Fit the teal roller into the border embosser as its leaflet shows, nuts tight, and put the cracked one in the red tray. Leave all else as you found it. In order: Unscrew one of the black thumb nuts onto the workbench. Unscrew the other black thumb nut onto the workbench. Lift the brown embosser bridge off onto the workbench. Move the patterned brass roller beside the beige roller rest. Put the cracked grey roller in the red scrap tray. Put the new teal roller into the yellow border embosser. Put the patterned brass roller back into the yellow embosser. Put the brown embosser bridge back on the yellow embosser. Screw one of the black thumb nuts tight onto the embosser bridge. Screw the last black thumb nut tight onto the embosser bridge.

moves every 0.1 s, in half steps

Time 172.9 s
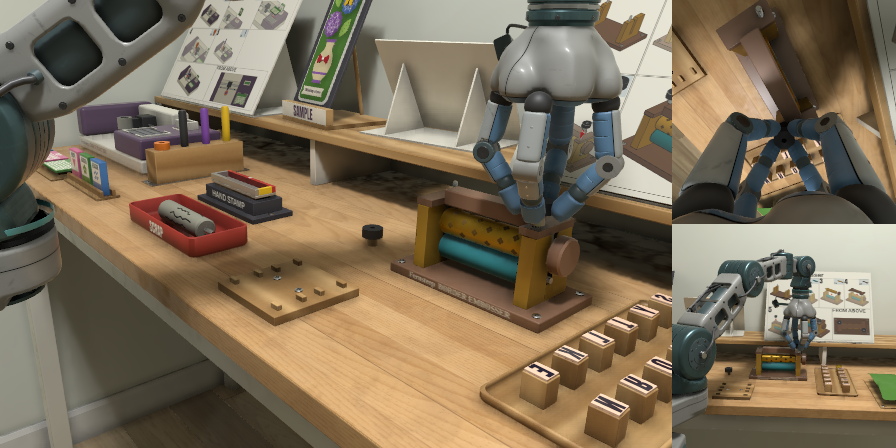C519 R548544389500600500578500438020t500480656i520500656m500520656r481500657e478488384

R501500501500614500500
R501500501500612500500
R501500501500612500500
R501500501500612500500
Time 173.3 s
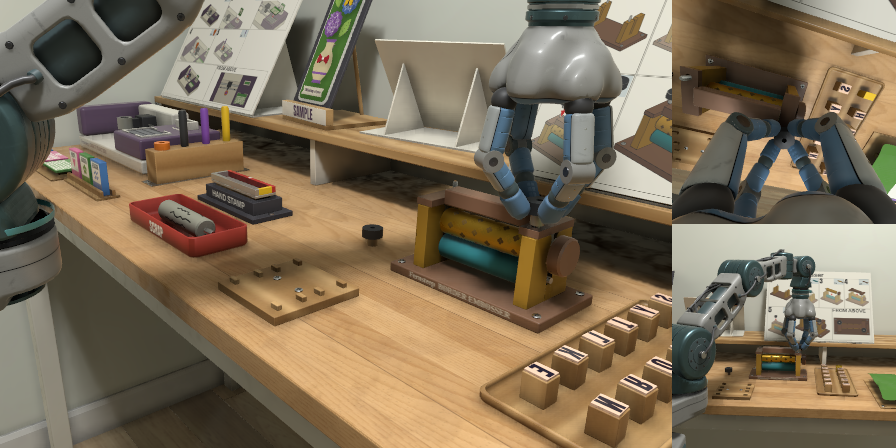C519 R548544390500600500507500400020t500480656i520500657m500520656r481500657e478488384

R501500501500612500500
R501500501500614500500
R501500501499614499500t500512494r523501487
R501500501499610499500t500509496i484500492m500484492r517500491
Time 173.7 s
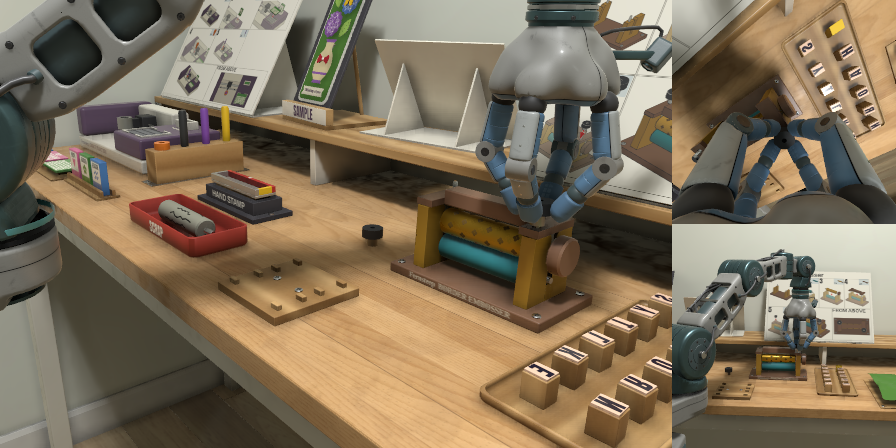C519 R548544390500600500431500428020t500480656i520500657m500520656r481500657e478488384

R501500501500590500500t500503499i495500498m500495498r506500498
R501500501500556500500t500499500i501500500m500501500r499500500
R500500500500488500500t500497500i503500500m500503500r497500500
R501500501500424500500t500495500i505500500m500505500r495500500
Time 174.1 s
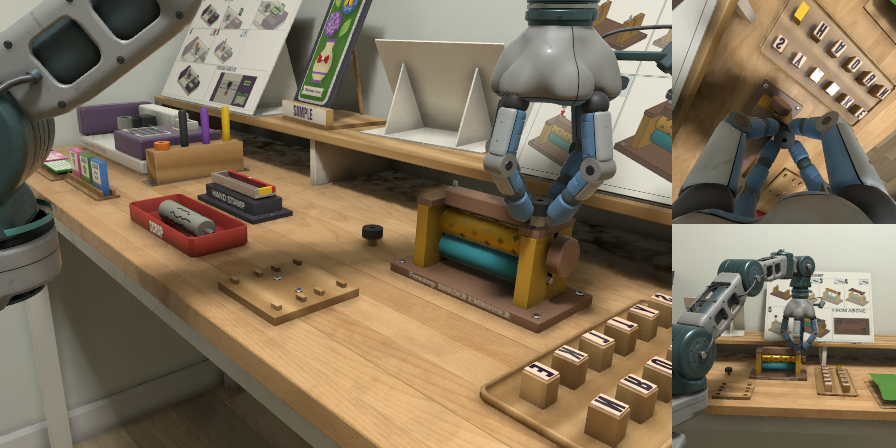C519 R548544390500600500419500441026t500478657i523500657m500522657r478500657e478488383

R500500500500392500500t500494500i506500500m500507500r492500500e500502497
R501498499501386499500i506500500m500507500r494500500
R501498499500388500500i502500500m500503500e501504496
R499500501500388500500m500500501
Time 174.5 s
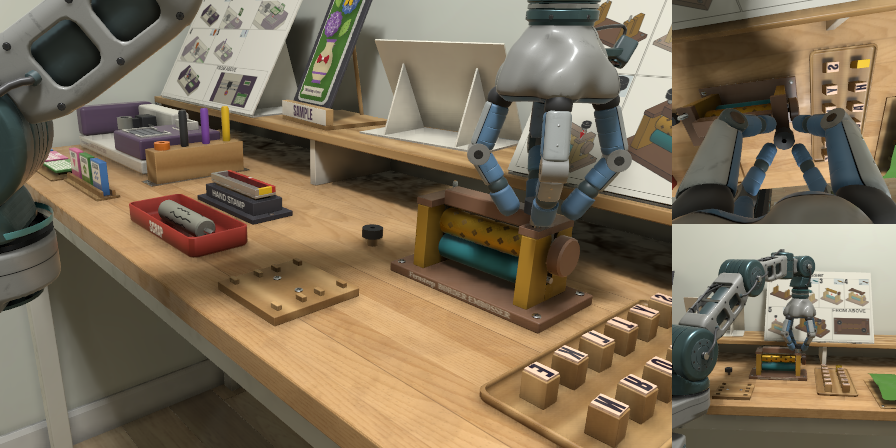C519 R548544390500600500489500401037t500472657i528500657m500529657r472500657e478488383

R500500500500388500500t500499501e504504493
R500500497501386501500
R500500500501386501500
R499502499500388500500
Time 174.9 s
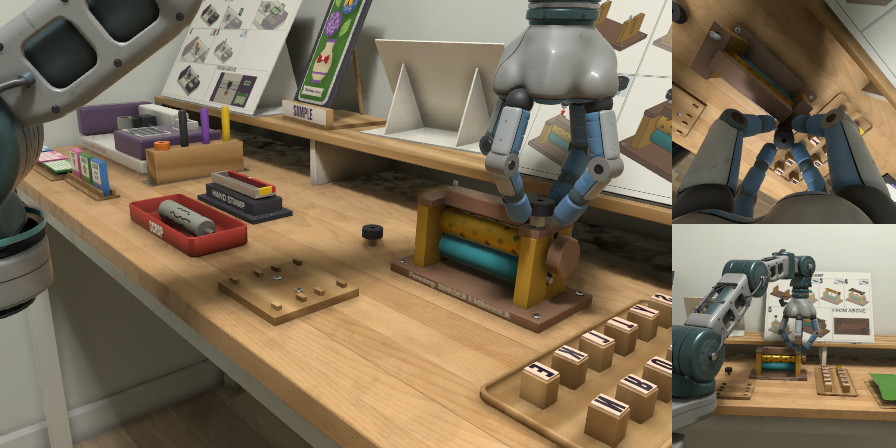C519 R548544390500600500567500426037t500472658i528500657m500528658r472500657e479488380

R500502500500388500500
R500498500500388500500
R499498504501386501500i501500501e503512473
R500498506501386501500e510528468
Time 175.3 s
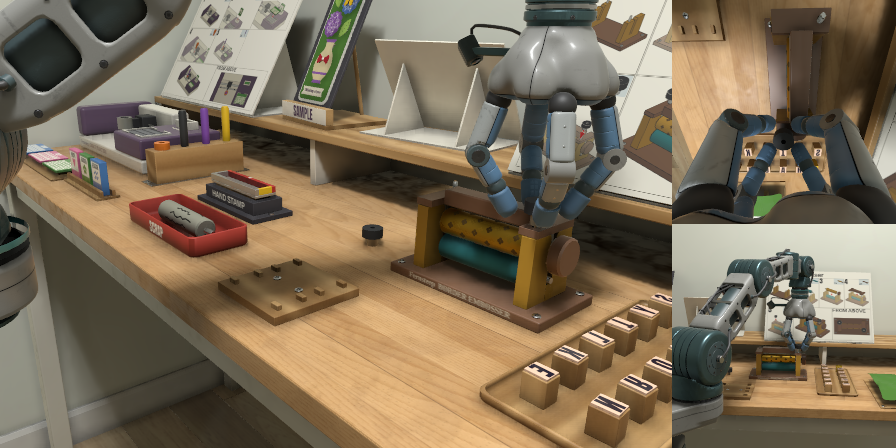C519 R548544390500600500600500500037t500472658i527500657m500528658r472500657e478488374

R503500497501388501500e513534471
R501500496500388500500i502500501e513530482
R500500500500388500500e510526493
R500500500500388500500
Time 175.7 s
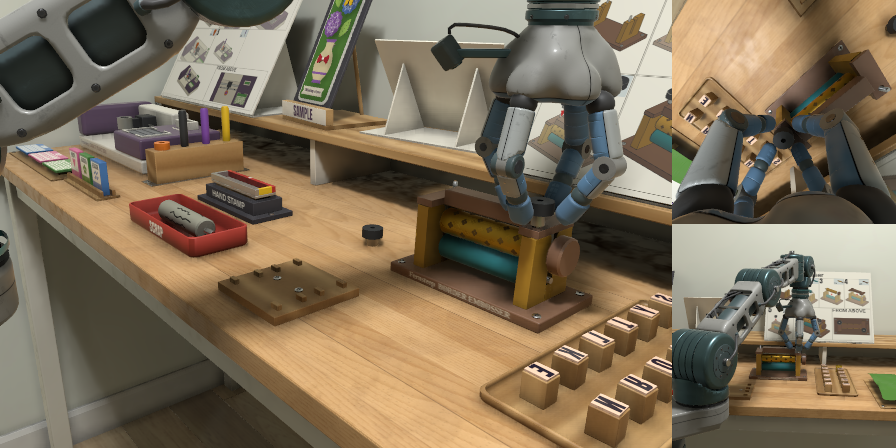C519 R548544390500600500567500574037t500472658i528500658m500528658r472500657e480493369

R500500500500388500500e506516497
R499500501500388500500i499500500
R500500500500388500500m500501500e508514500
R500500500500388500500
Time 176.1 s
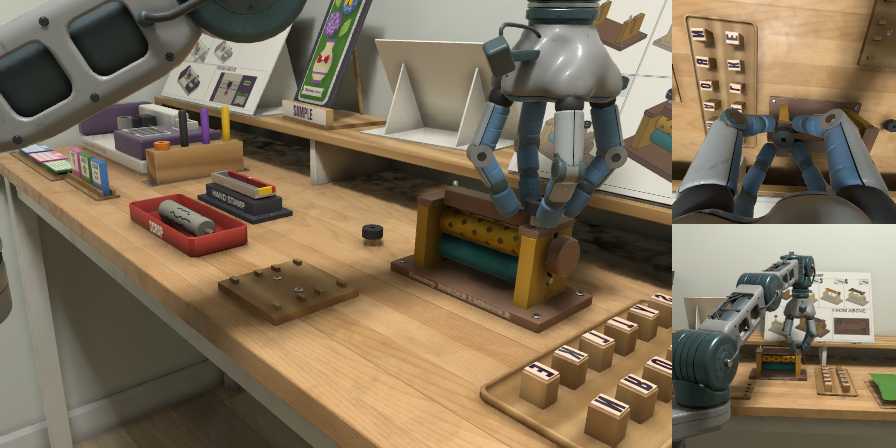C519 R548544390500600500491500600037t500472658i528500658m500528658r472500657e481496369

R500502500500386500500
R500500500500386500500
R500500500499388501500
R500500500500392500500t500506500i494500500m500495500r505500500
